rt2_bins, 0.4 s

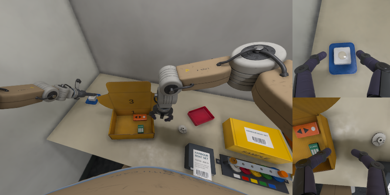R 369 -76 119, 11 -2 -99, -19 -98 0, 45, tips 0 -31 146, 0 30 147. L 593 410 66, 62 -10 -78, -17 -99 0, 67, tips 0 42 146, 0 -42 147. Base. Head 0 52. Camera 93 2 660, 62 0 -79, 0 -100 0

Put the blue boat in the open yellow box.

0 128 128 128 128 128 128 165 128 128 128 128 128 128 127 128 122 128 128 128 121 128 128 128 128 128 128 128 128 128 128 128
